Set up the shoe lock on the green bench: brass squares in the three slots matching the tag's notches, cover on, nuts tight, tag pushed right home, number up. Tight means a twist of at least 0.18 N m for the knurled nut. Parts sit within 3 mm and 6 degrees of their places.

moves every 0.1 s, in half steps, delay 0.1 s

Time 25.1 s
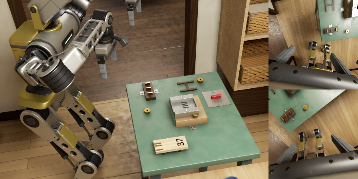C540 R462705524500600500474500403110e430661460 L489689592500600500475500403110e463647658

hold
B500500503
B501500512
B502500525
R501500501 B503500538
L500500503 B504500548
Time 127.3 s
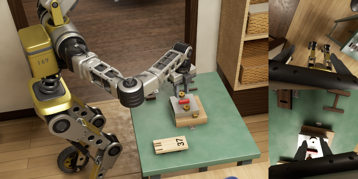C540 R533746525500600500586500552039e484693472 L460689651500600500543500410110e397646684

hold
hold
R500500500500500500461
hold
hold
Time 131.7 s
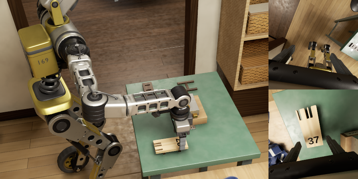C540 R525755471500600500486500599078e455691455 L460689651500600500543500410110e397646684

R499528501
R499530501
R501520501
R501510501
hold
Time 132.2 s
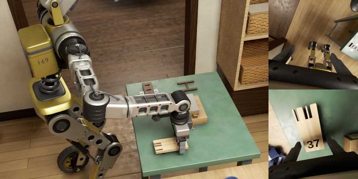C540 R525761471500600500487500599078e456691456 L460689651500600500543500410110e397646684

R500500500
hold
R500500500500500500460
R500500500500500500460
R500500500500500500460
R500500500500500500490
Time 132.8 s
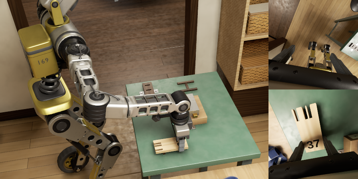C540 R525761471500600500487500599057e456691456 L460689651500600500543500410110e397646684

R500500500500500500490
R500500500500500500490
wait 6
R500484500
R497468503500494500500
R487462512500460500500
R477462522500424500500
R468470530500408500500e476502492
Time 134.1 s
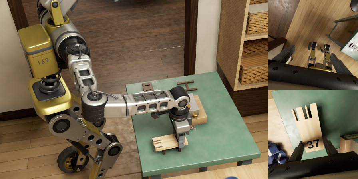C540 R524755472500600500475500597057e454691455 L460689651500600500543500410110e397646684

R463478534500404500500e475504493
R462484538500402500500e476502495
R462488538501402501500e479498495
R460492540500402503500e479498495
R460494540500402500500e485500498
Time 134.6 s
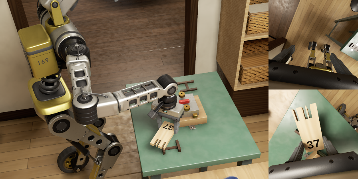C540 R514750481500600500409500541057e448691453 L460689651500600500543500410110e397646684

R460496540500400500500
R462498541501402501500
R463500543501402501500
R465502541500402500500e493502498
R465502541500402500500e493504498
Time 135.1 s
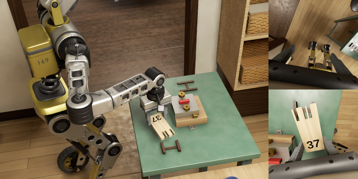C540 R504749492500600500412500452057e444690453 L460689651500600500543500410110e397646684

R465502541500402500500e501504501
R466504543499402501500
R471508546500404500500
R481512545501418501500
R494514541501438501500
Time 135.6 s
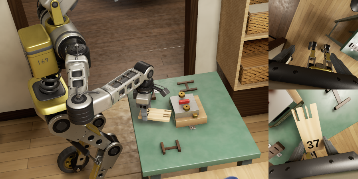C540 R495750504500600500484500401057e444690453 L460689651500600500543500410110e397646684

R509510527500466500500
R519506512
hold
R506500500
hold
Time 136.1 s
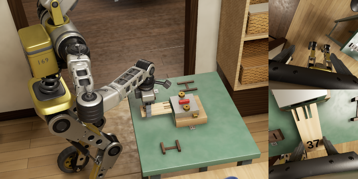C540 R496752510500600500514500401057e451690454 L460689651500600500543500410110e397646684

hold
R508500500
R518500502
R525500504
R528498504
R537498504
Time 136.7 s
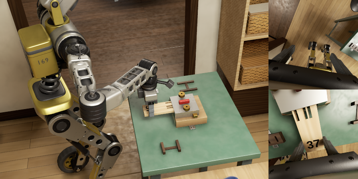C540 R500752511500600500513500401057e454691455 L460689651500600500543500410110e397646684

R549500506
R555500509
R554500508
R546500506
R541500506
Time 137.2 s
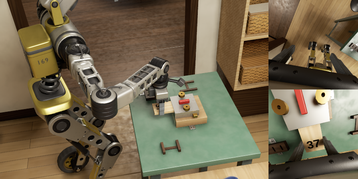C540 R511752512499600500513500401057e464692458 L460689651500600500543500410110e397646684

R532500505
R525500504
R515500502
hold
R513500502
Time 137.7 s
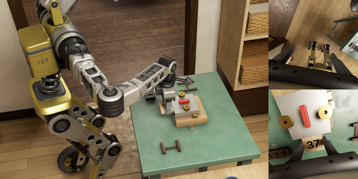C540 R516752513499600500513500401057e468692461 L460689651500600500543500410110e397646684

hold
hold
R508500500
R503500500500500497523
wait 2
R500500500501500499500
R497498500501500499510
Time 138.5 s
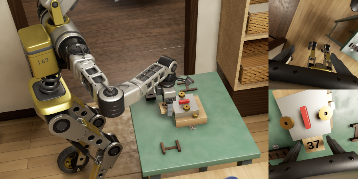C540 R517752513499600500513500401080e468692461 L460689651500600500543500410110e397646684

R497488500500500500500
R496474498500500500520
R487452498
R475434496
R466424496
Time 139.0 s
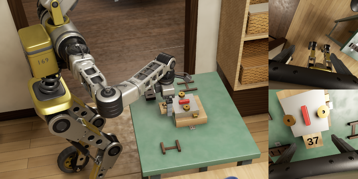C540 R515746513500600500513500401110e466692460 L460689651500600500543500410110e397646684

R462428494
R468446495
R479466498
R489484500
R497494500
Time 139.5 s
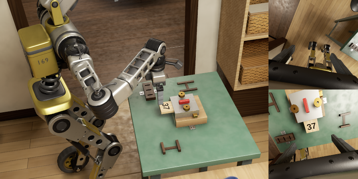C540 R507730511500600500513500401110e462691458 L460689651500600500543500410110e397646684

hold
hold
hold
hold
hold
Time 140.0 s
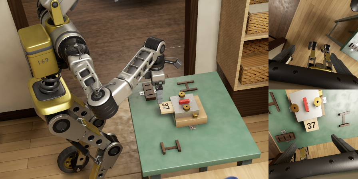C540 R507729511500600500513500401110e461691458 L460689651500600500543500410110e397646684

hold
hold
hold
hold
hold
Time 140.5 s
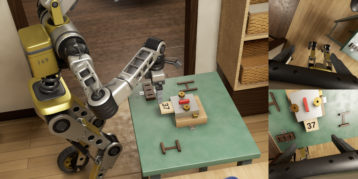C540 R507729511500600500513500401110e462691458 L460689651500600500543500410110e397646684

done
